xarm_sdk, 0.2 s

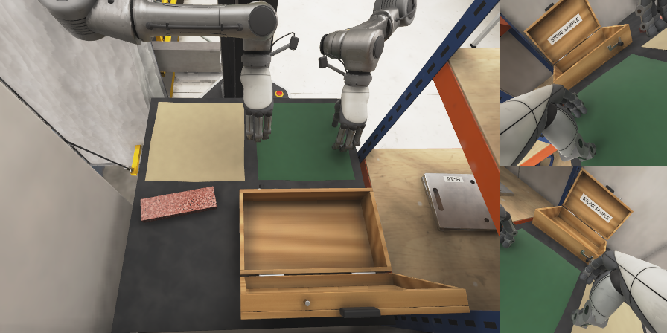R 545 -56 886, 1 0 -100, 99 -11 1, 60, tips 12 13 134, 25 89 135, 6 89 135, -11 90 131. L 564 161 825, 1 -1 -100, -99 13 -1, 59, tips 13 -14 134, 25 -88 135, 6 -89 135, -11 -89 131. Base. Camera 953 -161 1473, -44 9 -89, 14 99 3
right.set_servo_cartesian([545.2, -56.0, 886.2, 179.3, 0.0, 83.5])
right.set_gripper_position(489)
right.move_thumb(12.4, 13.1, 133.8)
right.move_index(24.7, 88.8, 135.4)
right.move_middle(6.4, 89.0, 135.4)
right.move_ring(-11.3, 89.8, 131.3)
left.set_servo_cartesian([564.0, 161.0, 825.4, -179.4, -0.5, -97.2])
left.set_gripper_position(481)
left.move_thumb(12.5, -13.6, 133.8)
left.move_index(24.7, -88.3, 135.3)
left.move_middle(6.3, -88.8, 135.4)
left.move_ring(-11.2, -89.4, 131.3)
base.move(0.0, 0.0, 0.0)

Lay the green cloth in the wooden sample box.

right.set_servo_cartesian([542.4, -26.3, 857.3, 179.4, 0.1, 83.0])
right.set_gripper_position(492)
right.move_thumb(12.7, 12.6, 133.9)
right.move_index(24.7, 89.1, 135.4)
right.move_middle(6.4, 89.2, 135.3)
right.move_ring(-11.3, 89.6, 131.3)
left.set_servo_cartesian([564.1, 161.3, 825.2, -179.4, -0.5, -97.2])
left.set_gripper_position(487)
left.move_thumb(12.7, -12.6, 133.8)
left.move_index(24.7, -89.1, 135.3)
left.move_middle(6.3, -88.6, 135.3)
left.move_ring(-11.3, -88.8, 131.2)
